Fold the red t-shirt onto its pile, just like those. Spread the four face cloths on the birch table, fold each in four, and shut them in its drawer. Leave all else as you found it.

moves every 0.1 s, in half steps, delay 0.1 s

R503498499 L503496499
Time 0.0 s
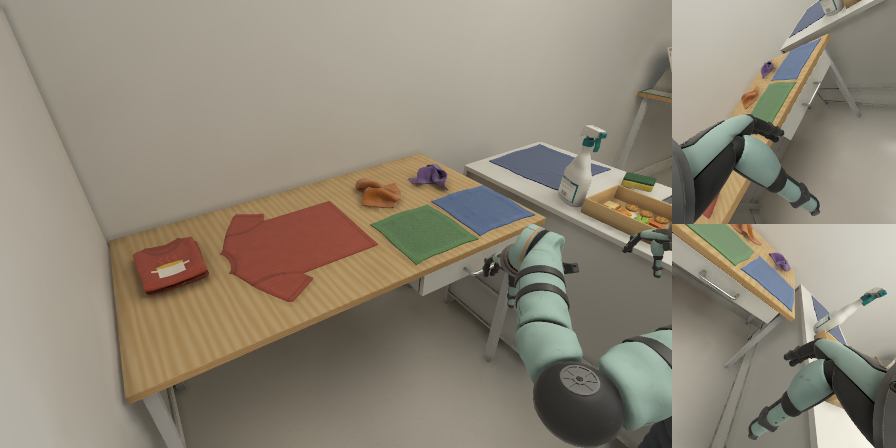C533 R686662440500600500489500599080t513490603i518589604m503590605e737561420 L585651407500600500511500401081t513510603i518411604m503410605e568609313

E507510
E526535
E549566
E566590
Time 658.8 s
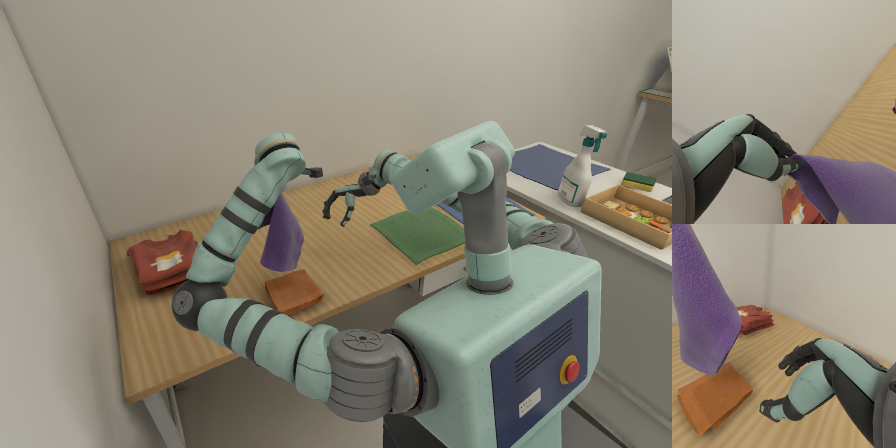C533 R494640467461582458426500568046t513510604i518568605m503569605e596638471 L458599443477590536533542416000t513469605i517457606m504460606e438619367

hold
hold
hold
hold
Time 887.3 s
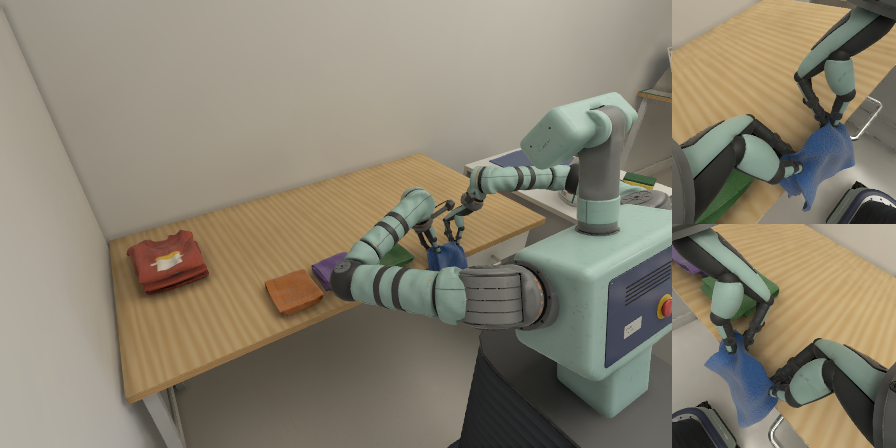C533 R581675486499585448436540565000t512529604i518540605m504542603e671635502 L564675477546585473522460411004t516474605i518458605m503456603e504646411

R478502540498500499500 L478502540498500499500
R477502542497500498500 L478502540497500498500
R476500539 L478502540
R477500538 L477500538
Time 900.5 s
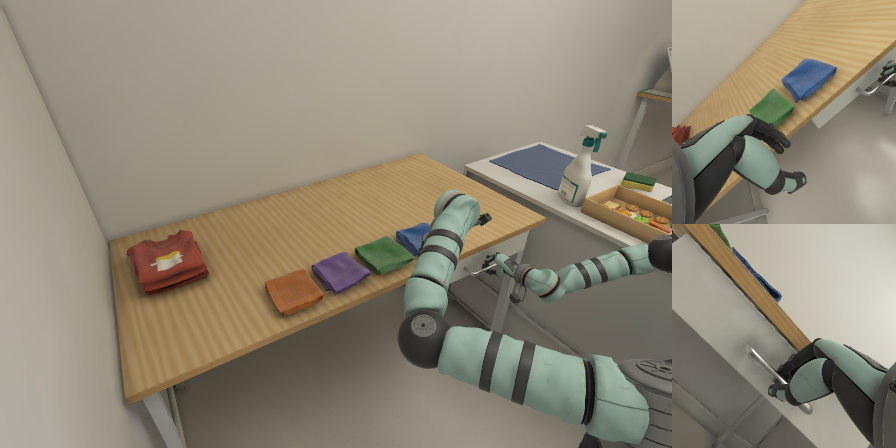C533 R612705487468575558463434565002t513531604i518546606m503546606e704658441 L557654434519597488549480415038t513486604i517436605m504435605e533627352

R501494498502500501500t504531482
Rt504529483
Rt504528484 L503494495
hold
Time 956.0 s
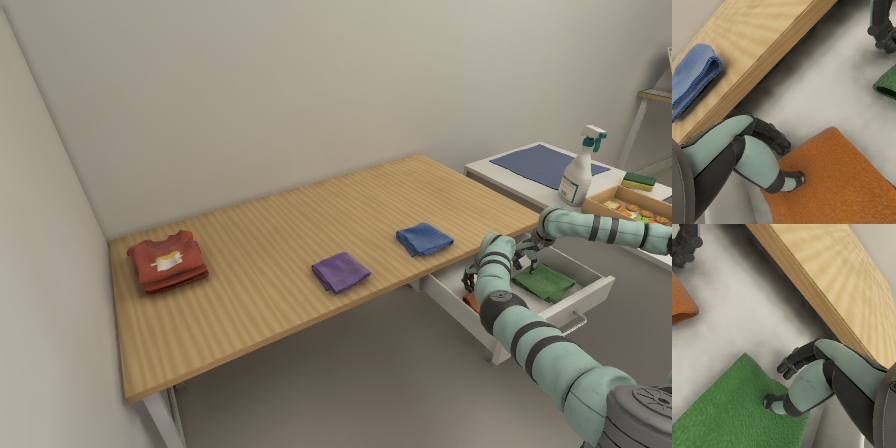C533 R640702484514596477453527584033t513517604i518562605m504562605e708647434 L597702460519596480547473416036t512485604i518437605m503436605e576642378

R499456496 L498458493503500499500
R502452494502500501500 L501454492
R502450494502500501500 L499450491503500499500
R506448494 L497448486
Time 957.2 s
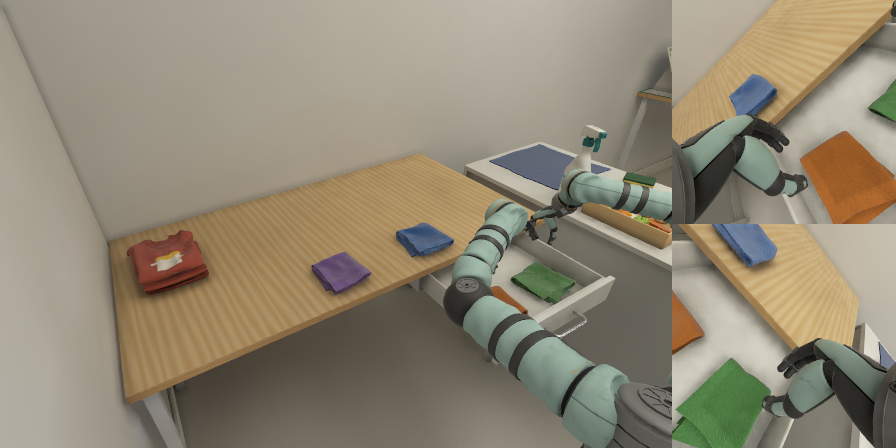C533 R645671481512597479452524585036t513515604i518563605m504564605e717631435 L593671451520597484548476415045t512489604i518432605m503432605e556629374

R515458495 L482458474
R515462495 L481460476
R512464496 L480466478499502502500
R512470496500500500500 L482472479
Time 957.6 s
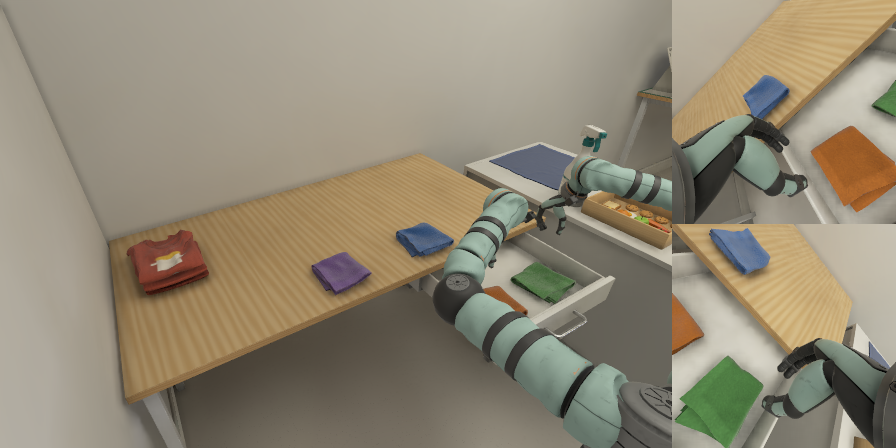C533 R649663480512597479452524585036t513515604i518563605m504564605e720626435 L588662446519597483548476415045t512489604i518432605m503432605e550624371

R511476498 L485476482
R505484498 L491484490
R501492496
hold
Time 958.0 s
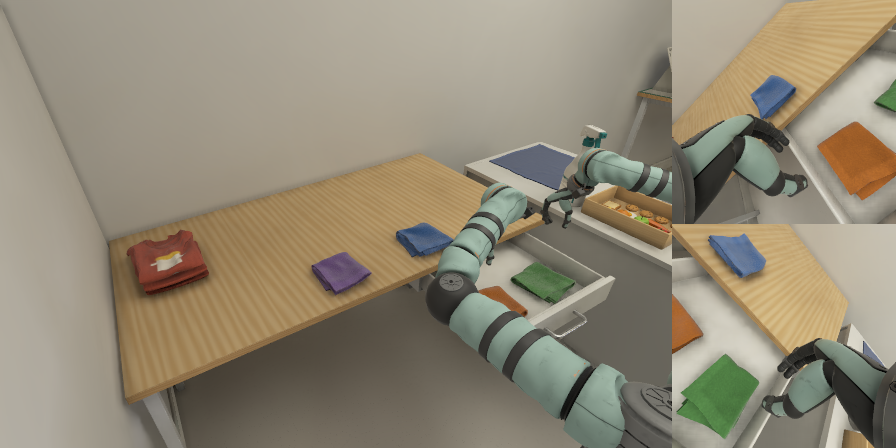C533 R651658480512597479452524585036t513515604i518563605m504564605e721623434 L585658443518597483547476415045t512489604i518432605m503432605e547621369

hold
R499496497
L499496496
hold
R499496497
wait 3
B504504500
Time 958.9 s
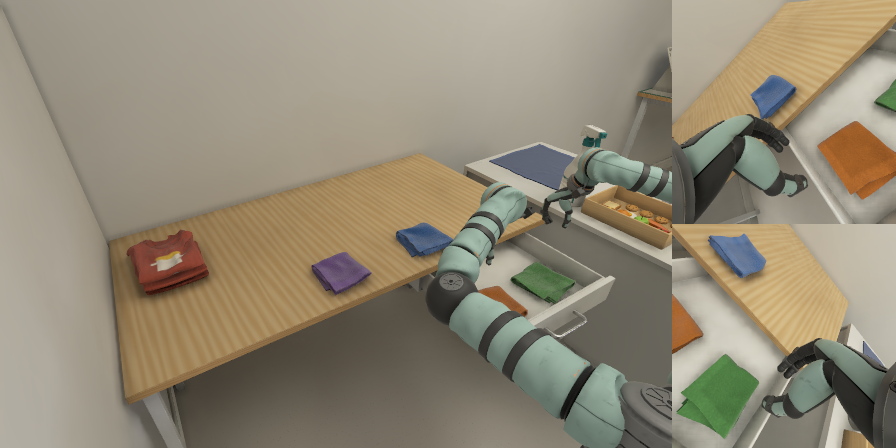C533 R651658480512597479452524585036t513515604i518563605m504564605e721623434 L585658443518597483547476415045t512489604i518432605m503432605e547621369

B510510500
B517517500
R490498498 B524523500
B530529500
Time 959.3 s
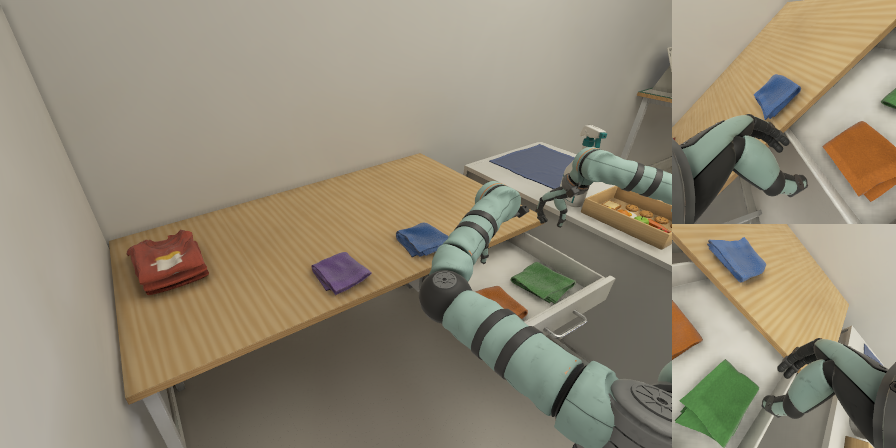C533 R646658482511597479452524585036t513515604i518563605m504564605e715623436 L580657444518597483547476415045t512489604i518432605m503432605e541622370

B535534500
B540539500
B543542501
R499496497 B545545501
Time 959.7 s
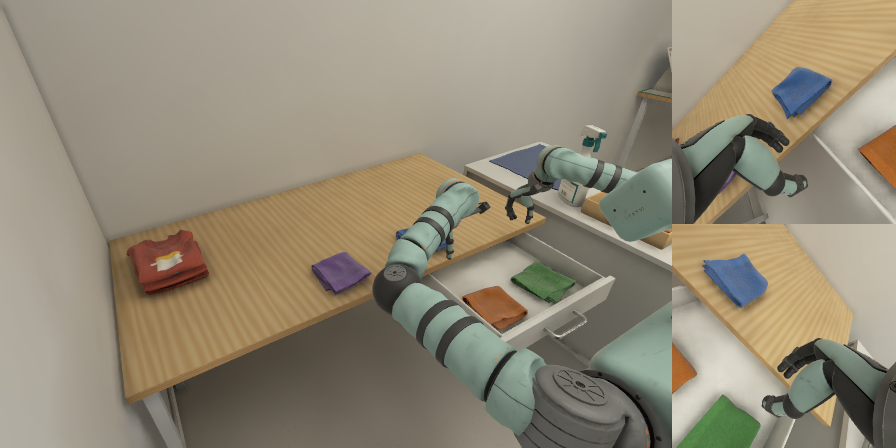C533 R625658488512597479452524585036t513515604i518563605m504564605e694623442 L559658451518597483547476415045t512489604i518432605m503432605e520621376

B547546500
B548547500
B547546501
B545544500
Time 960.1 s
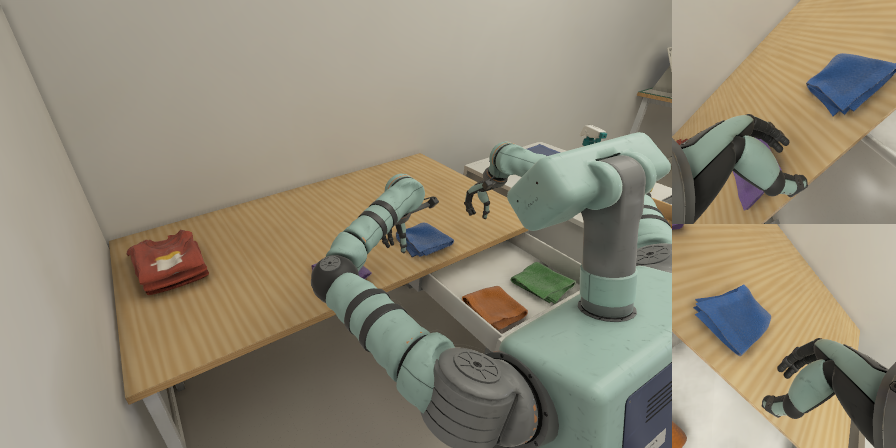C533 R596658496512597479452524584036t513515604i518563605m504564605e667623450 L531658459518597483547476415045t512489604i518432605m503432605e492621384

B542540500
B538537500
B533532501
B527527501
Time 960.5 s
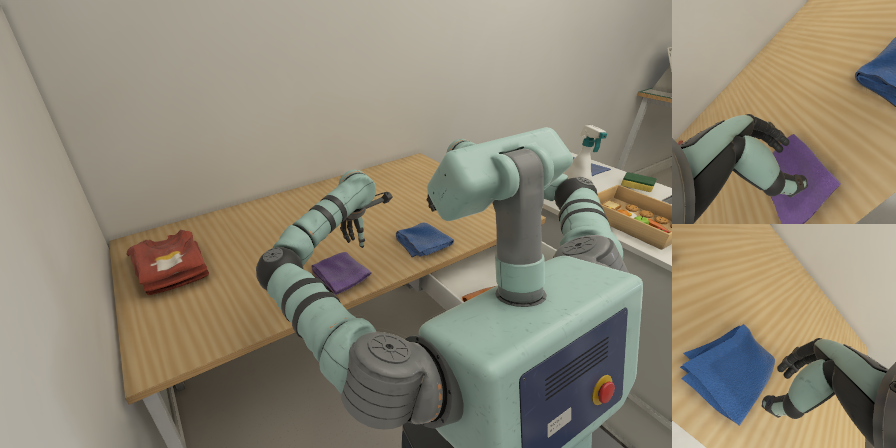C533 R570658503512597479452524584036t513515604i518563605m504564605e641623457 L505658466519597483547476415045t512489604i518432605m503432605e467621392

B521521500
B515515500
B508508500
hold
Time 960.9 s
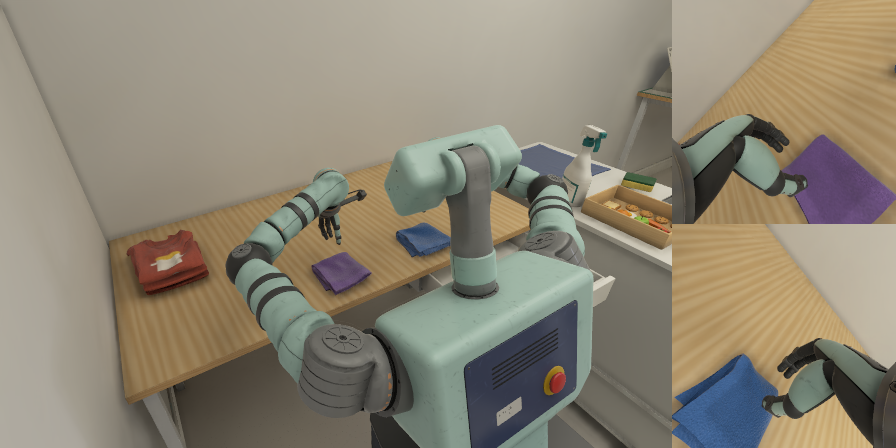C533 R556658507512597479452524584036t513515604i518563605m504564605e628623461 L491658470519597483547476415045t512489604i518432605m503432605e453621395

hold
hold
hold
hold
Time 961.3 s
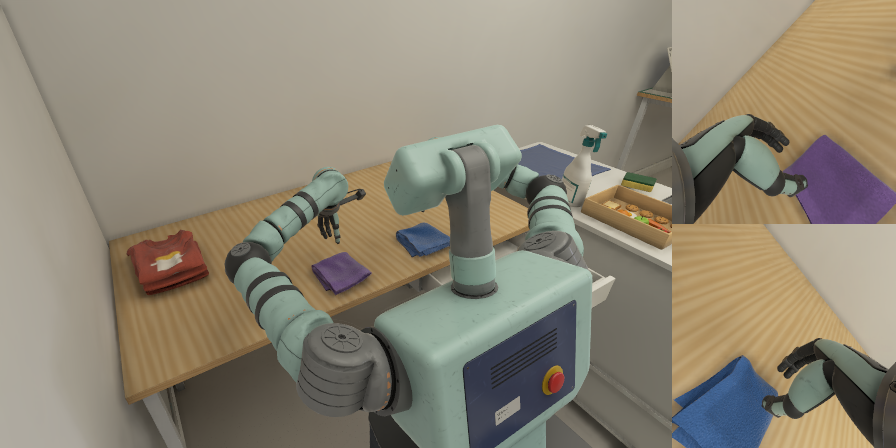C533 R557658507512597479452524584036t513515604i518563605m504564605e627623461 L492657470518597483547476415045t512489604i518432605m503432605e453621395

hold
hold
hold
R498502499t500495500i500505500m500505500 L498502499t500502500i500499500m500498500
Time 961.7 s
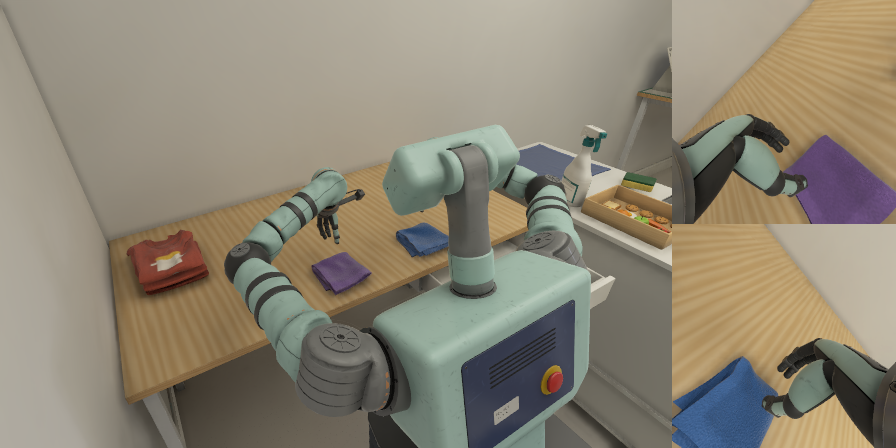C533 R556658507512597479452524584036t513515604i518563605m504564605e627623461 L491658470518597483547476415045t512489604i518432605m503432605e453621395

R495510502 L493510502501500503500
R493514502 L492516504
R493516502502500501500 L492518505501500503500
R495518502 L492518505501500503500
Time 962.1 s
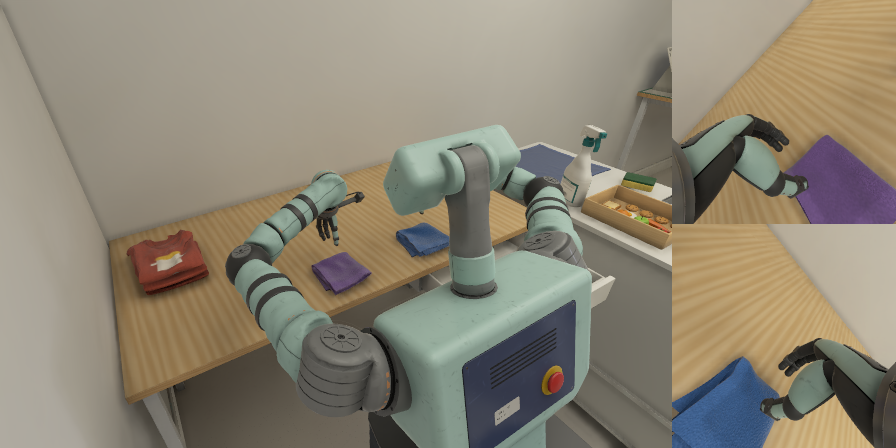C533 R556660508512597479452524584044t513511604i518568605m504568605e626625462 L490660471517597483548477415047t512490604i518431605m503430605e453623396

R495520502 L494520504502502505500
R495520502502502501500 L494522504
R495522502 L492524504501500503500
R496524500 L494524500
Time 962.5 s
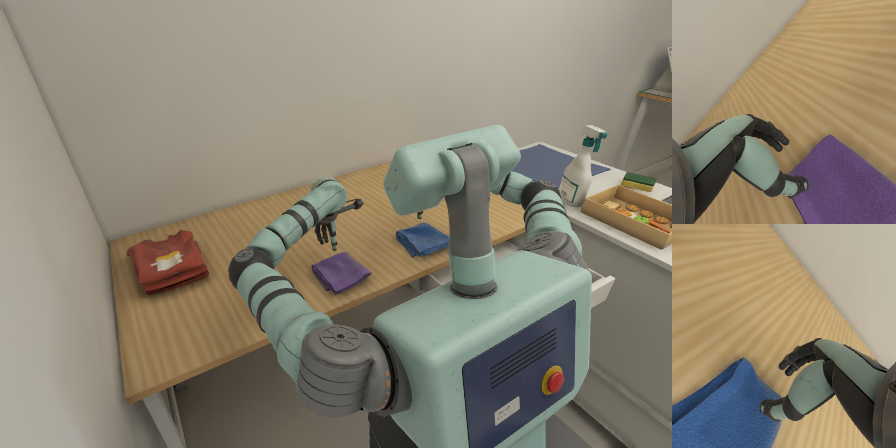C533 R554665509511597480452523585046t513510604i518568605m504569605e625628462 L489666473514598484548479415048t512491604i518431605m503430605e454626396

R496524499 L496524499501500503500
R498524499 L498524499
R499524497 L501524498
R499524497 L501524498
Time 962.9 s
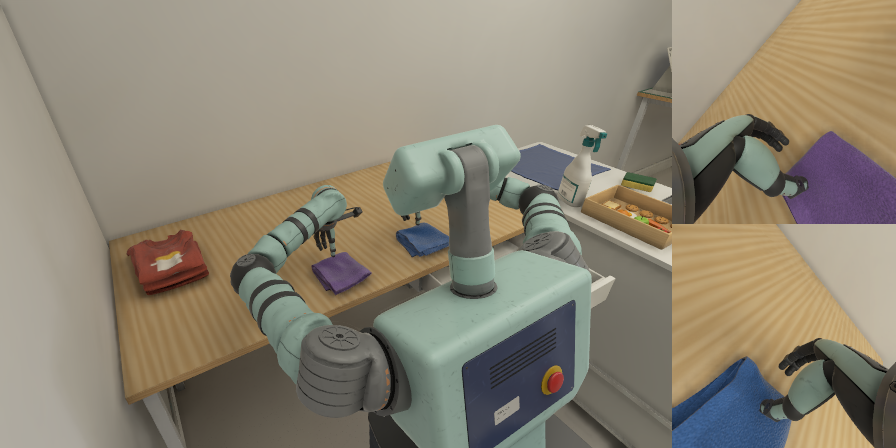C533 R554672510511597480452523585046t513510604i518568605m504569605e625631462 L488672473513598484548480415048t512491604i518431605m503430605e454629396

R500522496 L500522496
R500520496 L500520496
R500518494 L500518496
R502514494 L500516494
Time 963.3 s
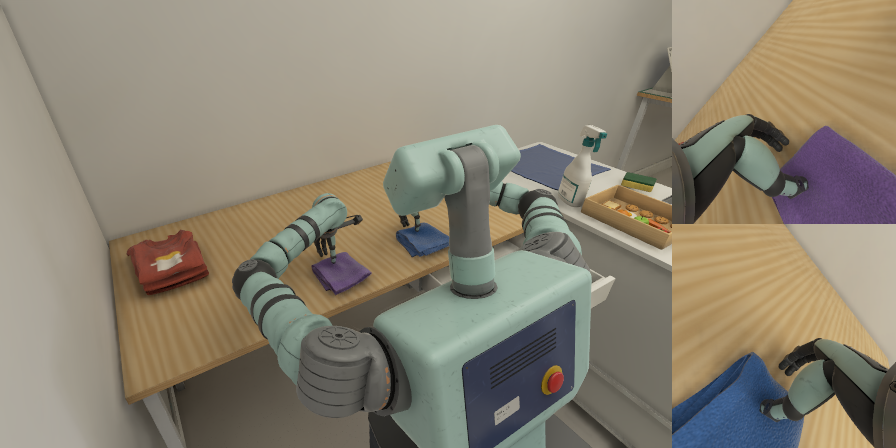C533 R554678510511597480453523585046t513510604i518568605m504569605e625634461 L488678473513598484548480415048t512491604i518431605m503430605e455633395

R501512496 L500514494
hold
hold
hold
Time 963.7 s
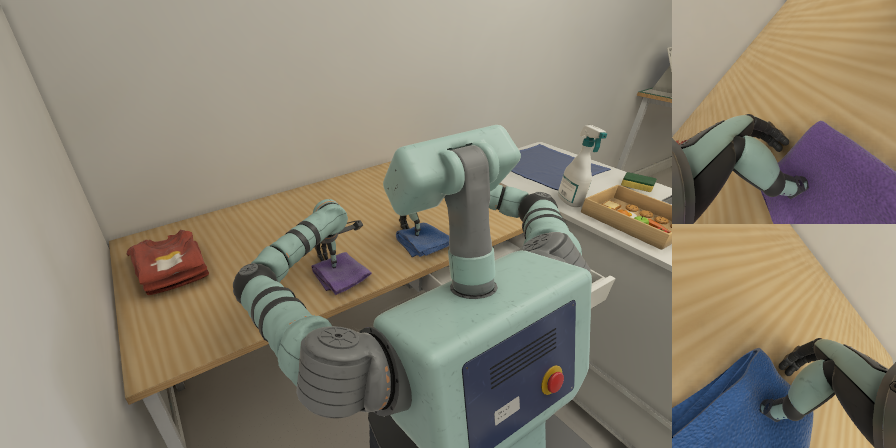C533 R554681509511597480453523585045t513510604i518568605m504569605e625635461 L488681473513598484548480415047t512491604i518431605m503430605e455635395

Rt500500501
Lt501501501
L501498498
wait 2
Rt500499500
hold
R501498496t500502500i500497500m500497500 Lt500499500i500503500m500503500
R502496494t500505499i500495500m500495500 Lt500496499i500505500m500505500
L502496494
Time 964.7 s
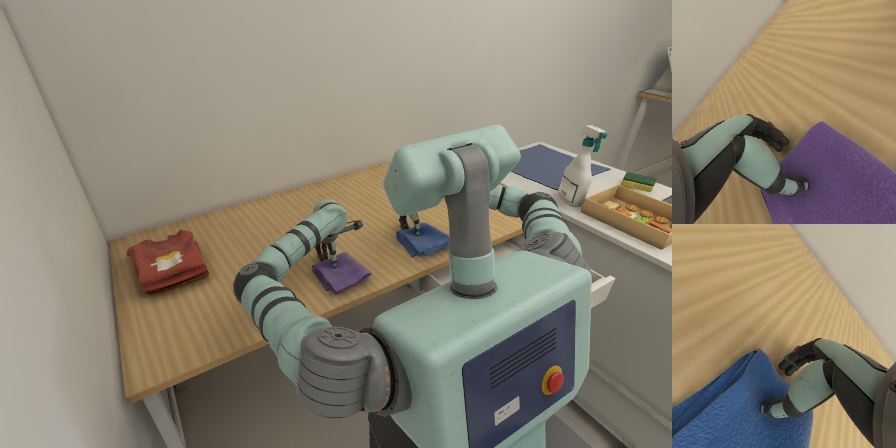C533 R554681509511597480453523585045t513510605i518568605m504568605e625635461 L488681473513598484548480415048t513491605i518431605m503431605e455635395

R500496494t500505500i500495500m500495500 L503496492t500496500i500505500m500505500
R501496492t500504500i500496500m500495500 L501496492t500495500i500505500m500505500
R503496492t500504500i500496500m500495500 L501496492m500505500
R503496492t500504500i500496500m500495500 Lt500496500i500504500m500505500
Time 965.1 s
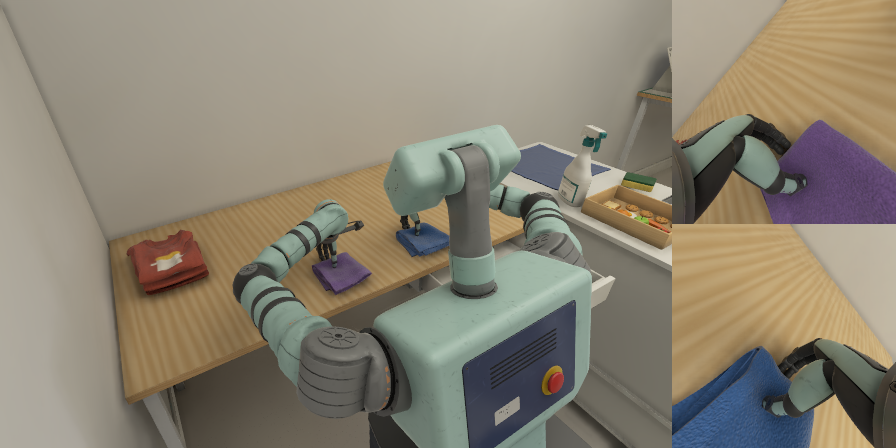C533 R554681508511597480453523585034t513516604i518562605m504562605e626635460 L488681472513598484548480415037t512487604i518438605m503437605e454635395

Rt500504500i500496500m500495500 L502496494t500496500i500504500m500505500
R500494494i500496500m500495500 L503496492t500496500i500504500m500505500
R503494492t500504500i500496500m500495500 L503496492t500495500i500504500m500505500
R503496492t500504500i500496500m500495500 L503496492t500495500i500504500m500505500
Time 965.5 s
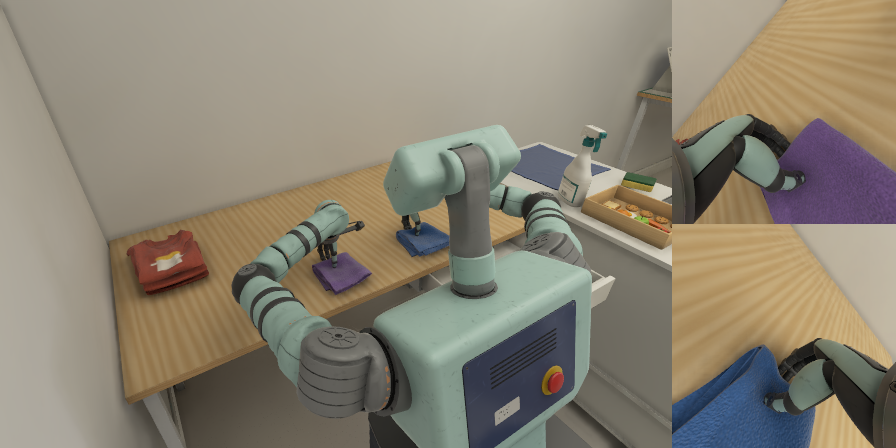C533 R555680507511597480453523585025t513519604i518557605m504556605e627635460 L489681471513598484548480415028t512483605i518442605m503443605e454634394

R503496492t500504500i500496500m500495500 L503496492t500495500i500504500m500505500
Rt500504500i500496500m500495500 Lt500495500i500504500m500505500
R502496494t500505500i500496500m500495500 L502496494t500495500i500504500m500505500
R503496492t500505500i500496500m500495500 L503496492t500494500i500504500m500505500
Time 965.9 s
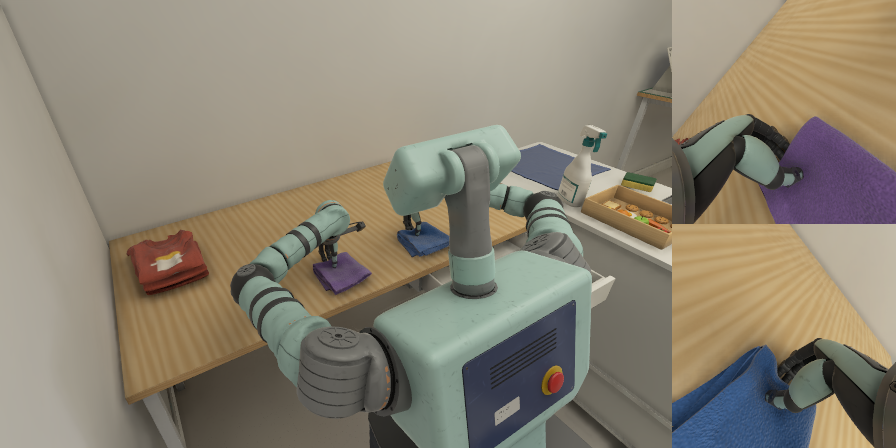C533 R555680507511597480453523585016t513523605i518553605m504551605e628634460 L489680470513598484548480415019t513479605i518447605m503448605e454634394

R501496492t500505500i500496500m500495500 L501496492t500494500i500505500m500506500
R501496492t500506500i500495500m500494500 L501496492t500493500i500505500m500506500
Rt500507499i500495500m500494499 Lt500492499i500506500m500507499
Rt500508499i500494500m500493499 L501498496t500493499i500506500m500508499
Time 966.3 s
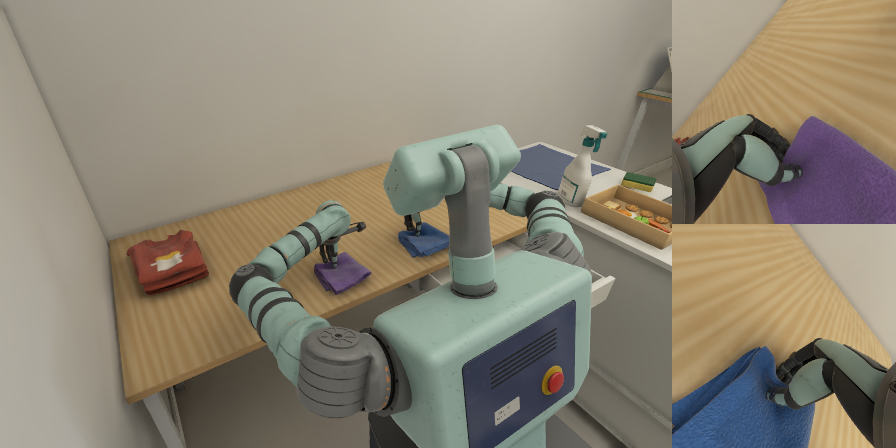C533 R556680505511597480453523585011t513525605i518550606m504547606e629634460 L490680469513598484548480415012t512476605i518450606m503452606e453634394

Rt500503499i500493499m500492499 Lt500496499i500507500m501506499
Ri500491499m500497499 Li500509498m501503498
Ri500491498 Li500509498
Lt501480494i499511496m500508496
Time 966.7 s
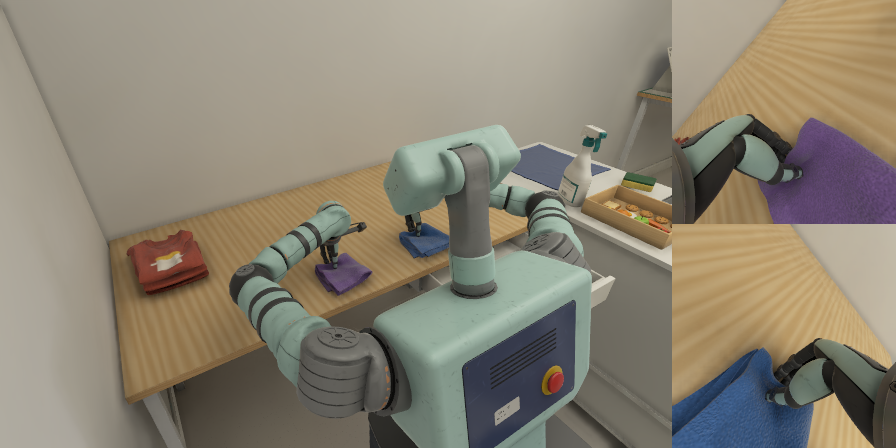C533 R556680505511597480453523585009t512523606i518546606m503544607e629634460 L490680469513598484548480415010t513478606i518456606m503455607e453634394

Rt501512498i499494498m500494498 Lt503467487i498517492m501513494
Rt502525492i498486494m501490495 Lt505458480i497523487m501516492
Rt504536484i497479489m501486492 Lt505460480
Rt505540480i497476487m502484491
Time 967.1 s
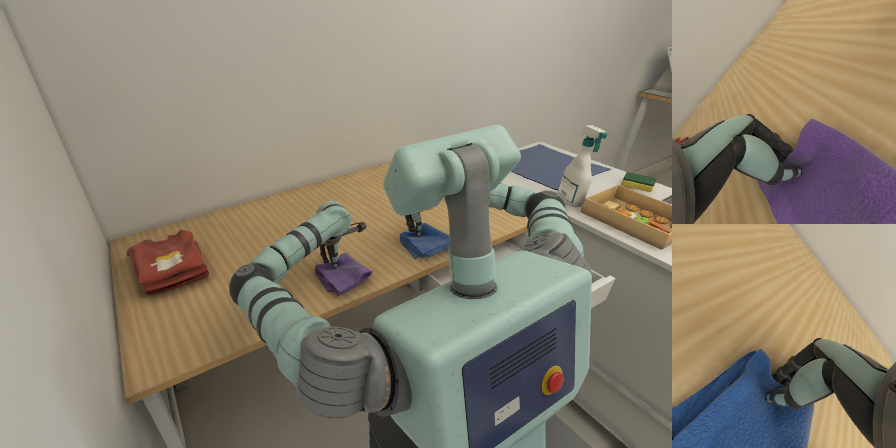C533 R556680505511597480453523585007t512524606i518544606m503543607e629634460 L490680469513598484548480415006t512475605i517458605m503456606e453634394

Rt505538480 Lm501516491
Lt505461480
Ri497477487
R501496498t506538481i497476487 L500496496i497523487
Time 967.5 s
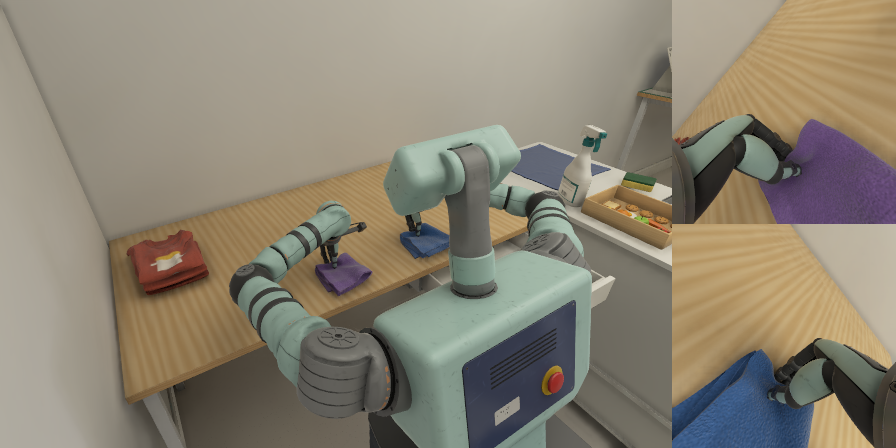C533 R556680505511597480453523585004t512526605i518543606m503543607e629634460 L490680469513598484548480415005t512474605i518458606m503456607e453634394

R501490498m502483491 L500490496
R500482496t506538480 L500482496
R500474494t506539480i497476486 L502476494499500497500
R502472494500498500500m502483490 L503472492
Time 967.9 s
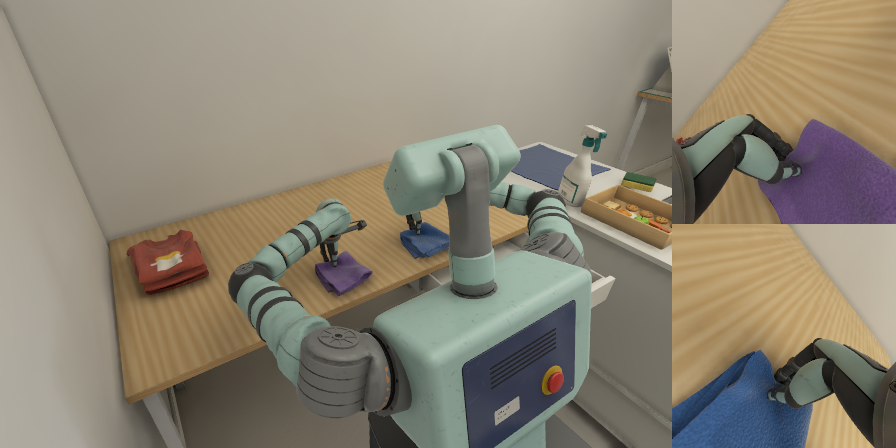C533 R556678505511597480453523585004t512526605i518542605m503543607e629633460 L490678469513598484548480415005t513474605i518458606m503456607e453633394

R502470494498498499500 L501470492
R502466494 L503468492498500499500
R503464492498500499500 L503464492
R503464491496500499500 L503464492
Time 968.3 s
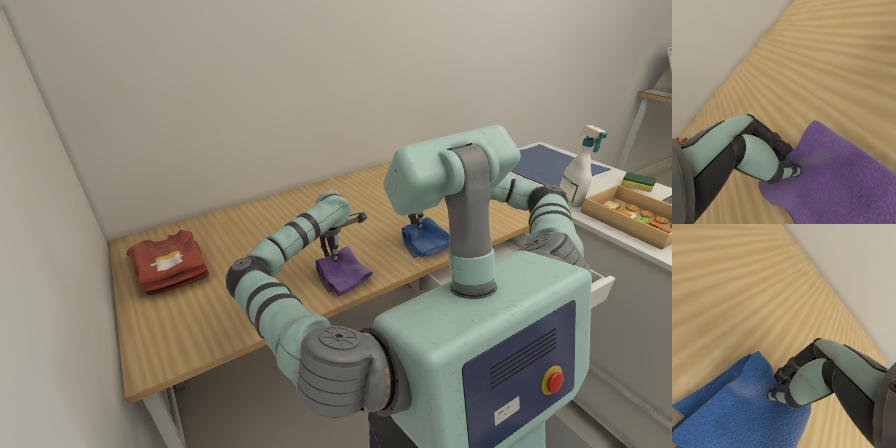C533 R557672504512597479452524584004t511526605i518542605m503543607e629630460 L491672468514597483548478415005t513474605i518458606m503456607e452630394

R504464489496500499500 L503462491
R502462488496500499500 L503462491
R502460488495500496500 L506460489503500499500
R505460487495500496500 L508460490504500500500
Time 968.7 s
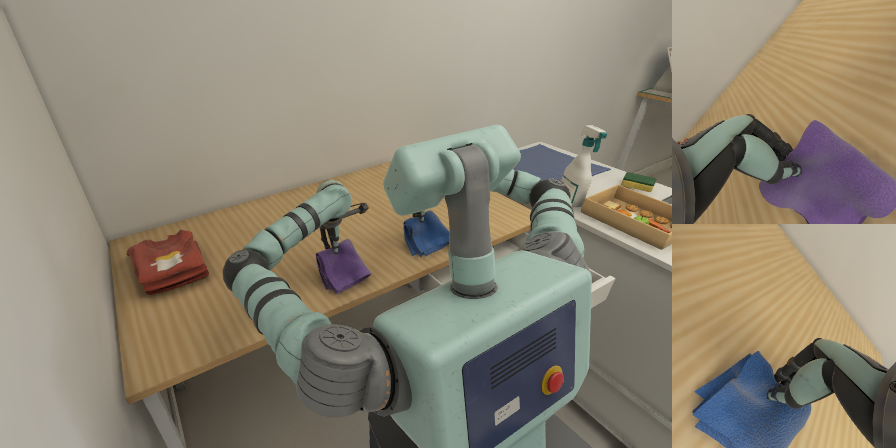C533 R558664502513596476452527584004t511526605i518541605m503543607e630625460 L492664467514597483548478415005t513474605i518458606m503456607e452625394

R506460485493500495500 L512462491504500501500
R504462482493500495500 L513462494506498502500
R505466481492500497500 L510466495506498502500
R506468479494500498500 L511468498504500500500
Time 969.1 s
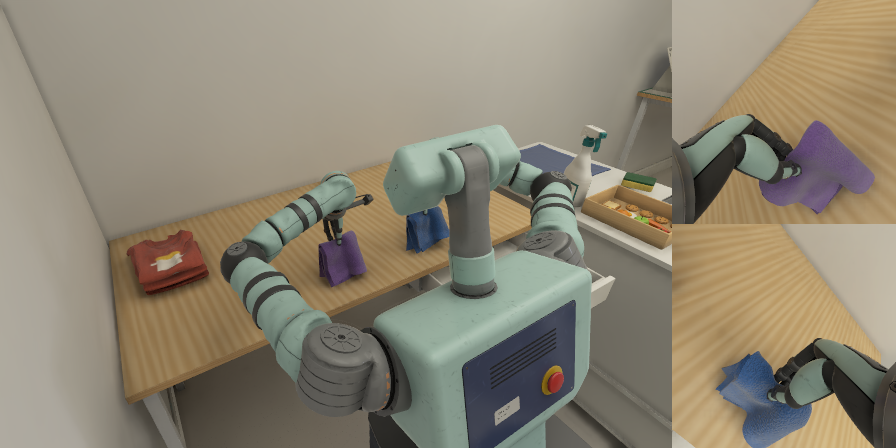C533 R559656499516595472453532582004t511526605i518541605m503542607e629620460 L494656466513598487549482414005t513474605i518458606m503456607e451620394

R506470479495500496500 L514470503504500500500
R505472476495500496500 L515472506506500502500
R503476474495500496500 L517476506506500502500
R501478473 L521478508506500502500m502516491
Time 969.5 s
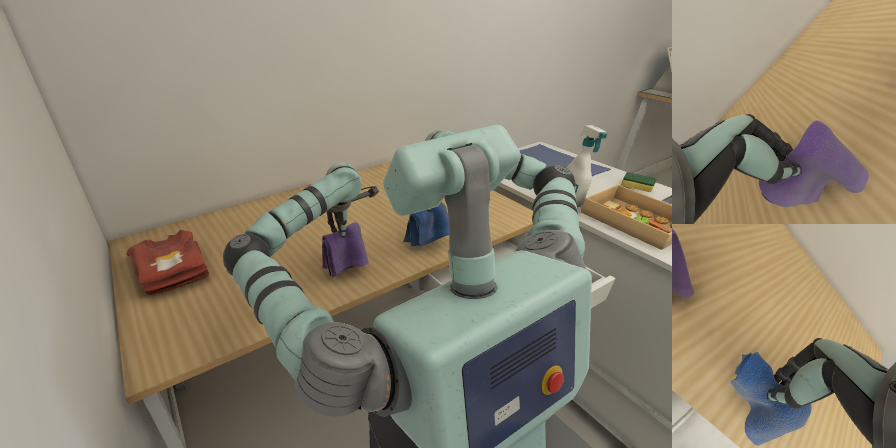C533 R560650494518593468454537581004t511525605i518541605m503542607e630616460 L498650467513599490549485414005t513474605i518458606m503456607e453616396

R501480473496500499500 L521480508
R503482475496500499500 L521484508504500500500
R502486477496500499500 L519486507506500500500t505461480
R501488479496500499500 L515488506i497524487m503516491
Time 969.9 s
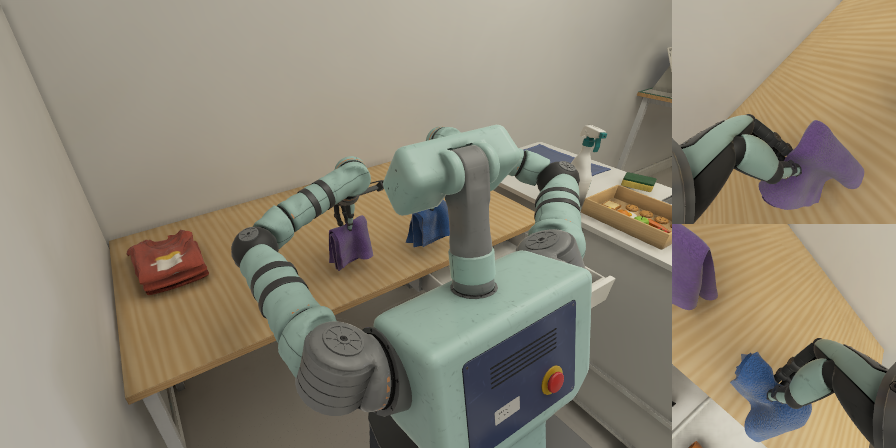C533 R561647489519592466455539580003t511525605i518541605m503542607e631613459 L502647470512599494549488414004t512474605i518458606m502456607e457614398

R499490485 L510492502502500501500
hold
R499496497 Lt505460479i497524486m503517490
hold
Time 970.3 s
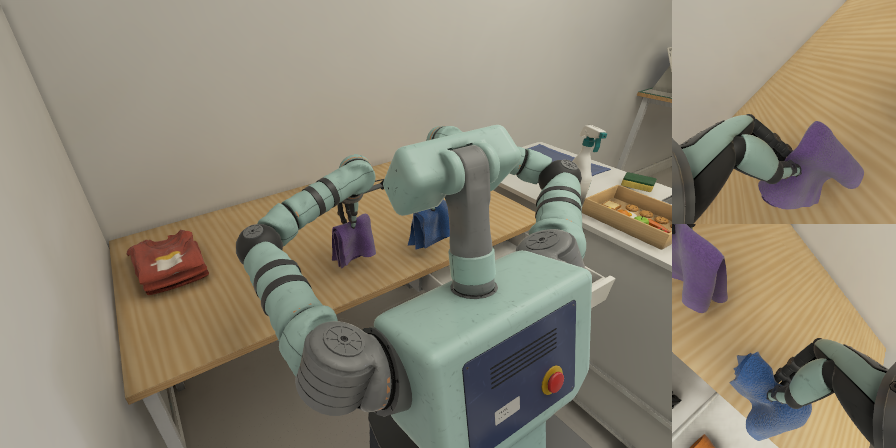C533 R561646487520592465455540580003t511525605i518541605m503542607e632612459 L504646471511599495549490413004t512474605i518458605m502456607e459613399

hold
hold
hold
hold
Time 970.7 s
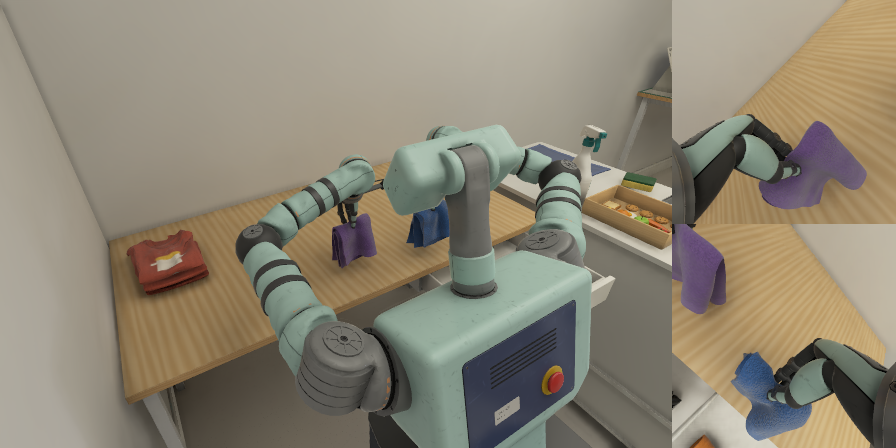C533 R561646487519592465455540580003t511525605i518541605m503542607e632612459 L504646471511599495549490413004t512474605i518458606m502456607e459613399

hold
L499496497
hold
hold
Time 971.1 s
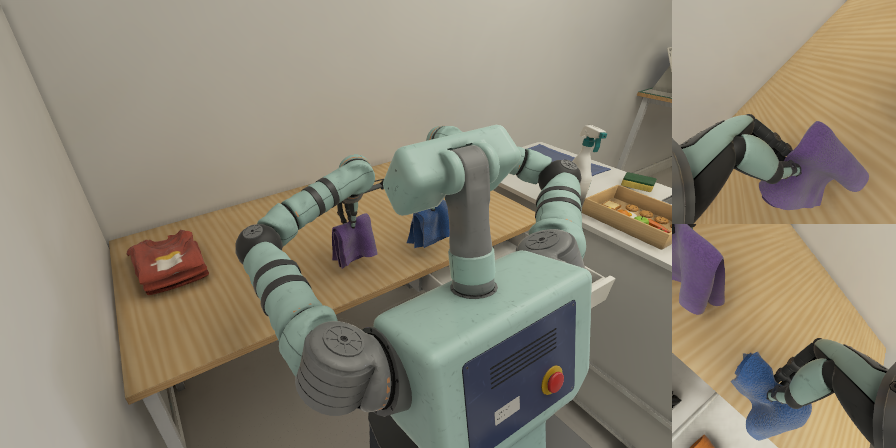C533 R561646487519592465455540580003t511525605i518541605m503542607e632612459 L504646471512599495549490413004t512474605i518458606m502456607e459613399

hold
B496496500
B490490500
B483483500
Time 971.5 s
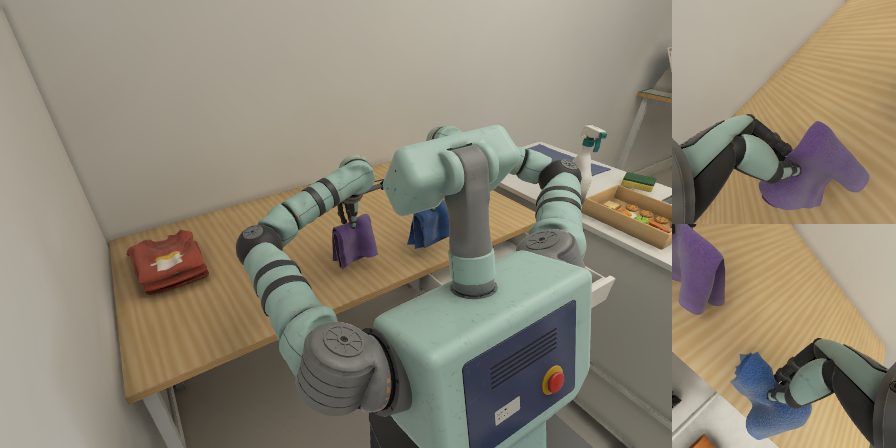C533 R562646487520591465455541579003t511525605i518541605m503542607e633612458 L505647470512599494549489413004t512474605i518458606m502456607e460613399

B476476500
B470470499
B465465499
B460461499
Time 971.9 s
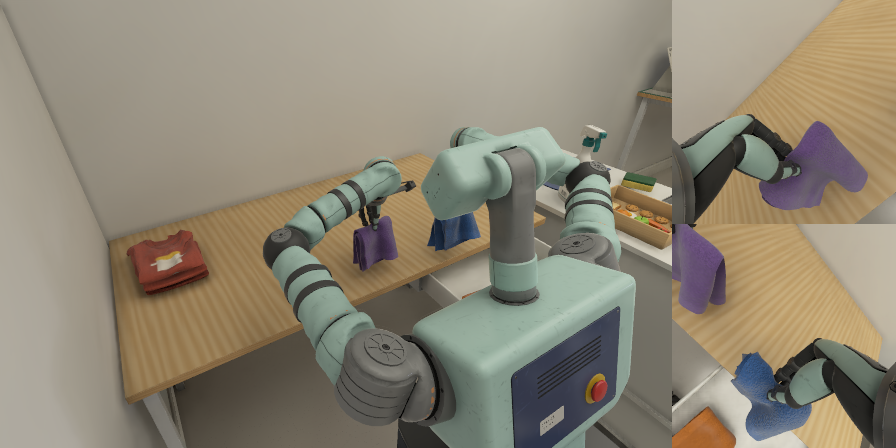C533 R581646482520592465455540580003t511525605i518541605m503542607e652612453 L524646465512599495549490413004t512474605i518458606m502456607e479613394

B457457500
B455455500
B453454499
B453453499
